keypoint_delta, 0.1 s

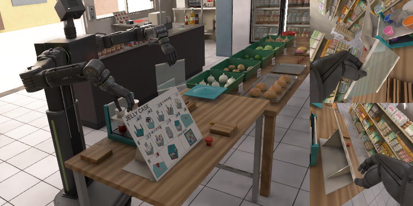R -162 469 1138, 0 100 0, 100 0 7, 20, tips 12 23 104, 18 56 105, 4 56 106, -10 56 102, -24 57 92. L 54 442 1698, 22 97 7, -21 -2 98, 0, tips 13 -34 104, 18 -48 106, 4 -45 105, -11 -42 102, -24 -43 92. Base. Camera 763, -3 37 93, 100 8 0

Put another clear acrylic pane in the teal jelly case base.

R500500500t500500500i500500500m500500500r500500500l500500500 L464473471507500487498500486t500490496i500506498m500502499r500501499l500500500 B500500500
